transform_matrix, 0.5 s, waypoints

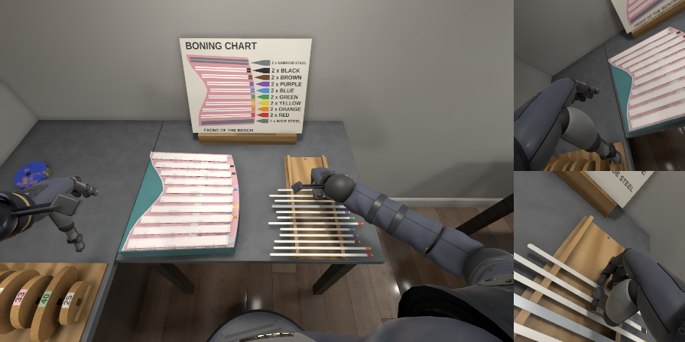R 503 -298 775, 4 -1 -100, 97 -22 4, 0, tips 17 38 106, 19 56 108, 7 43 74, -10 41 66, -21 39 59. L 401 269 1033, 0 0 -100, -100 0 0, 96, tips 15 12 123, 21 -106 124, 4 -106 125, -13 -107 122, -28 -104 102. Base. Head -13 53. Camera 122 -16 1468, 58 -13 -80, -22 -98 0
right matrix: 0.224 0.974 0.039 0.503 0.975 -0.224 -0.013 -0.298 -0.004 0.041 -0.999 0.775; gripper: 0.000; thumb: 0.017 0.038 0.106; index: 0.019 0.056 0.108; middle: 0.007 0.043 0.074; ring: -0.010 0.041 0.066; little: -0.021 0.039 0.059
left matrix: -0.001 -1.000 -0.002 0.401 -1.000 0.001 -0.001 0.269 0.001 0.002 -1.000 1.033; gripper: 0.096; thumb: 0.015 0.012 0.123; index: 0.021 -0.106 0.124; middle: 0.004 -0.106 0.125; ring: -0.013 -0.107 0.122; little: -0.028 -0.104 0.102
base: 0.000 0.000 0.000
head: -0.219 0.932

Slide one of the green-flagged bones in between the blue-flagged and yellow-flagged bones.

right matrix: 0.224 0.974 0.040 0.503 0.975 -0.224 -0.013 -0.297 -0.004 0.042 -0.999 0.787; thumb: 0.017 0.038 0.105; index: 0.018 0.055 0.107; middle: 0.007 0.043 0.071; ring: -0.010 0.041 0.063; little: -0.021 0.040 0.057
head: -0.217 0.931
